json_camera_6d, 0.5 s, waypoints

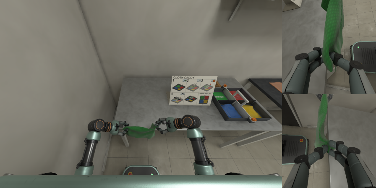R 116 224 654, -61 34 71, 0 -90 44, 0, tips 0 -10 146, 12 7 148, -12 3 147. L -103 255 692, 62 33 71, 2 90 -43, 0, tips 0 6 143, 12 -7 145, -12 -7 145. Base. Head 0 49. Camera 1610, 0 -66 -75
{"right": {"position": [0.116, 0.224, 0.654], "rotation": [-0.790, -0.271, -0.550, 0.004, -0.900, 0.436], "gripper": 0.000, "thumb": [0.000, -0.010, 0.146], "index": [0.012, 0.007, 0.148], "middle": [-0.012, 0.003, 0.147]}, "left": {"position": [-0.103, 0.255, 0.692], "rotation": [0.784, -0.278, -0.555, 0.016, 0.903, -0.430], "gripper": 0.000, "thumb": [0.000, 0.006, 0.143], "index": [0.012, -0.007, 0.145], "middle": [-0.012, -0.007, 0.145]}, "base": [0.000, 0.000, 0.000], "head": [0.000, 0.849]}

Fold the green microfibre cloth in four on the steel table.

{"right": {"position": [0.118, 0.233, 0.713], "rotation": [-0.796, -0.232, -0.559, 0.008, -0.928, 0.373], "gripper": 0.000, "thumb": [0.000, 0.000, 0.141], "index": [0.012, -0.004, 0.143], "middle": [-0.012, -0.007, 0.142]}, "left": {"position": [-0.104, 0.267, 0.742], "rotation": [0.792, -0.236, -0.563, 0.024, 0.933, -0.358], "gripper": 0.000, "thumb": [0.000, -0.007, 0.135], "index": [0.012, 0.005, 0.139], "middle": [-0.012, 0.004, 0.139]}, "base": [0.000, 0.000, 0.000], "head": [0.000, 0.849]}
